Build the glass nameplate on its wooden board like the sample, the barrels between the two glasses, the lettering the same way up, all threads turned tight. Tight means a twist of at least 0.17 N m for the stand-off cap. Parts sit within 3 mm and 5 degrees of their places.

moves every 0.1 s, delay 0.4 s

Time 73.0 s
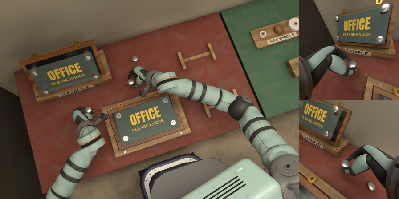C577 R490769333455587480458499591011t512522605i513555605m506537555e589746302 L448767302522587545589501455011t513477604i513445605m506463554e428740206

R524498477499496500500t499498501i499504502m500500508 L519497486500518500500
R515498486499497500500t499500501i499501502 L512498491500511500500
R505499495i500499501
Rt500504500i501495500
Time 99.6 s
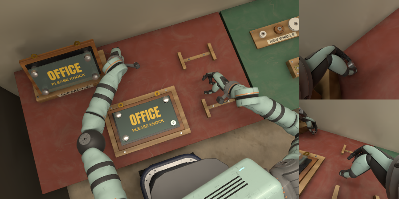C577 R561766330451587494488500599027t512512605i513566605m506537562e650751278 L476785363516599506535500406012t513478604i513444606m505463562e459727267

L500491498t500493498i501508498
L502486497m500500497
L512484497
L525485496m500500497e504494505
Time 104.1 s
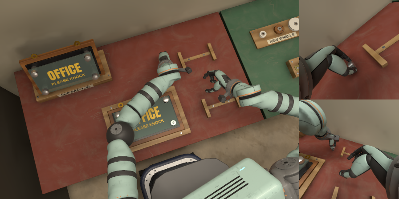C577 R562759330451587494488500599027t512512605i513566605m506537562e657732288 L525785359516599506535500406010t514477604i513446605m505462554e482729274

hold
R499498498
hold
Lt499493498
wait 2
Rt500496500i500504500 L499497499t500496499i500504499
Lt501500500i500501500
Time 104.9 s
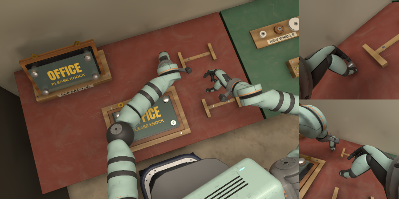C577 R561758329451587494488500599027t512512605i513566605m506537562e657730289 L525785359516599506535500406010t514477604i513446605m505462554e482729274

Lt501501500i500499500
Lt501502500i500498500
Lt500502500i500498500
R499498499 L500497498t500503500i500497500
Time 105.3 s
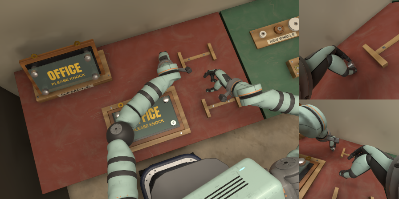C577 R561758329451587494488500599029t512510605i513568605m506537562e657730289 L525785359516599506535500406011t513478604i513446605m505462554e482729274

R496499501501500498500 L500491498t500508500i500491500m500500502
R493500502501499495500 L499484498t500508500i500490500m500501505
R488501505502498492500 L496474495m500501506
R484502508503498488500 L491467490500501499500m500501505
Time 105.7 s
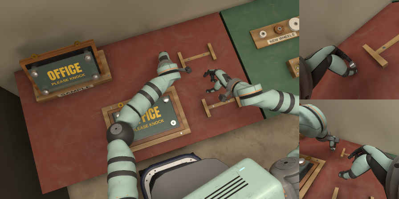C577 R561758329451587494488500599032t512508605i513570605m506537562e657730289 L525785359516599506535500406014t513480604i513443606m505462554e482729274

R481502509504498485500 L481470479500502499500m500500504
R478503510505497483500 L471477468500502499500e453497486
R477503511505497483500 L466485462500502499500
R478503511504497483500 L464491460499502499500
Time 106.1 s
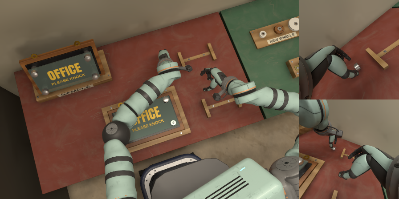C577 R558759332459591495486499599032t512508605i513570605m506537562e652731293 L524776358516598506535500406026t513487604i513434606m505463559e479727275

R478503511504497482500 L464493460499502499500
R478504511505497482500 L465493460499502500500
R478504511505497483500 L465494460499502500500
R478504511505497483500 L464494460499502500500e461491464
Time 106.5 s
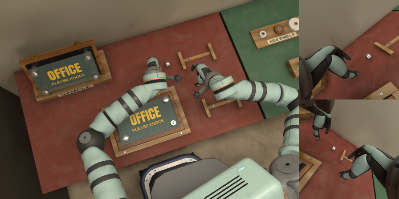C577 R549761337484599500481497598032t512508605i513570605m506537562e636732304 L511768344518598507532501405027t513488604i513433606m505463562e459726268

R478504511505496483500 L464493460499502499500e463487461
R479504511505496483500 L465494460499502499500
R479505511505497484500 L465494460500502500500
R479505511504497484500 L466493461500502500500
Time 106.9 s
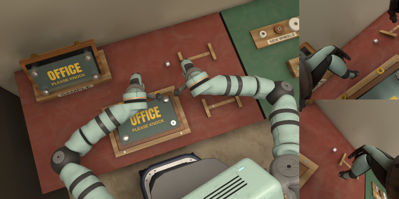C577 R540764343511599507476496597032t512508605i513570605m506537562e618731311 L496765327519598506529501404027t513488604i513433606m505463562e440725254

R481505510504497483500 L469493464499502499500
R483505509505497483500 L473495469
R486505508505496484500 L480496477499501500500
R489506506504496485500 L487497485
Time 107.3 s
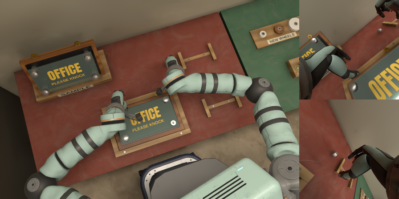C577 R531767349536592515470497595032t512508605i513570605m506537562e599729313 L480762309519598506526501404027t513488604i513433606m505463562e425719234

R488509507503498488500 L495498492
R486511509503499493500
R490513507502499497500
R495512503 L501498500
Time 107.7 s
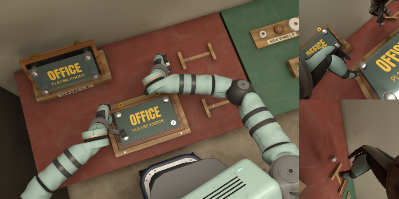C577 R524769353558578523464499593032t512508605i513570605m506537562e582726311 L469761297520598505524500403027t513488604i513433606m505463562e418710217

R499507500
hold
hold
hold
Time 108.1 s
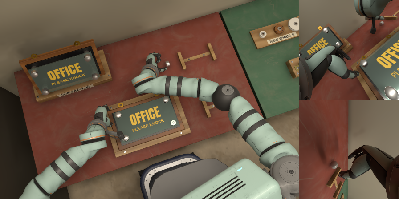C577 R519774357566570526463500593032t512508605i513570605m506537562e570725306 L468761296520598505524500403027t513488604i513433606m505463562e418709214

hold
R502499499
R503499500 L502499500
hold
R502498499
hold
